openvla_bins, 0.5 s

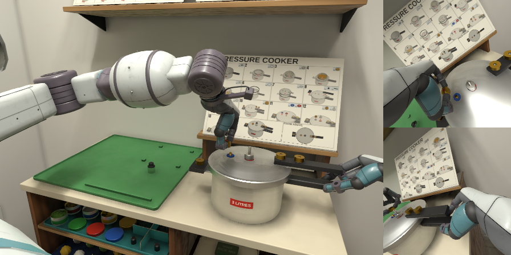R 359 145 670, -78 44 44, 33 -30 89, 11, tips 25 36 153, 25 80 154, 9 55 78. L 99 55 757, -2 95 32, -40 29 -87, 8, tips 24 -38 132, 27 -77 135, 9 -56 79. Base. Camera 455, 1 -95 -32

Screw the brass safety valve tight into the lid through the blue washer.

128 128 128 128 128 128 0 128 128 128 128 128 128 128 128 128 131 131 121 128 128 128 0 129 128 129 128 128 128 128 128 128 128 128 128
